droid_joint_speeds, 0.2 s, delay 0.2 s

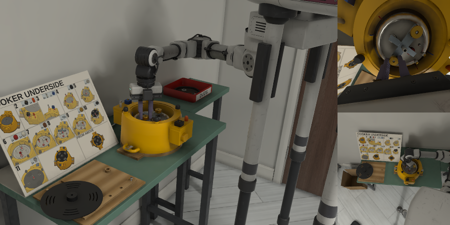R joints 16 84 -87 125 -93 95 136, 511 289 887, 0 0 -100, -45 -89 0, 23. Torso joints 634. Base. Camera -462 1044 1447, 68 -61 -41, -65 -76 4

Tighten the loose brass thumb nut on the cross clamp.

[0.00, -0.01, 0.00, 0.00, -0.01, 0.01, 0.00, 0.65, 0.002, 0.000, 0.000, 0.00]
